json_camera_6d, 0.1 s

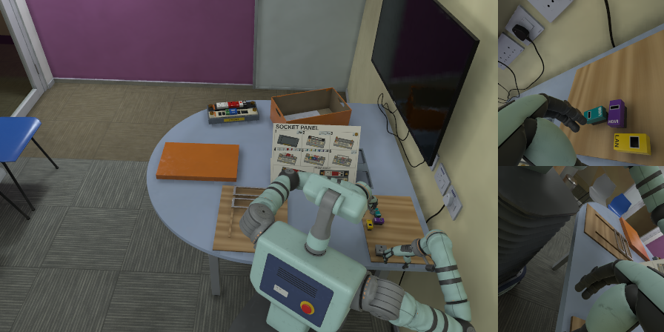R 553 369 1505, -1 73 68, -90 -30 31, 53, tips 13 6 104, 20 72 105, 5 72 106. L 520 198 1741, -1 73 69, -76 44 -48, 57, tips 13 -5 104, 20 -74 106, 6 -74 105. Base. Camera 1419, 2 -73 -68
{"right": {"position": [0.553, 0.369, 1.505], "rotation": [-0.430, 0.614, -0.662, -0.903, -0.303, 0.306], "gripper": 0.053, "thumb": [0.013, 0.006, 0.104], "index": [0.020, 0.072, 0.105], "middle": [0.005, 0.072, 0.106]}, "left": {"position": [0.520, 0.198, 1.741], "rotation": [0.655, 0.525, -0.544, -0.756, 0.442, -0.483], "gripper": 0.057, "thumb": [0.013, -0.005, 0.104], "index": [0.020, -0.074, 0.106], "middle": [0.006, -0.074, 0.105]}, "base": [0.000, 0.000, 0.000]}

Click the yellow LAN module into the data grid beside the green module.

{"right": {"position": [0.553, 0.369, 1.505], "rotation": [-0.430, 0.614, -0.661, -0.903, -0.303, 0.306], "gripper": 0.053, "thumb": [0.013, 0.006, 0.104], "index": [0.020, 0.072, 0.105], "middle": [0.005, 0.072, 0.106]}, "left": {"position": [0.527, 0.208, 1.738], "rotation": [0.861, 0.359, -0.361, -0.509, 0.585, -0.631], "gripper": 0.056, "thumb": [0.013, -0.004, 0.104], "index": [0.020, -0.074, 0.106], "middle": [0.005, -0.074, 0.105]}, "base": [0.000, 0.000, 0.000]}
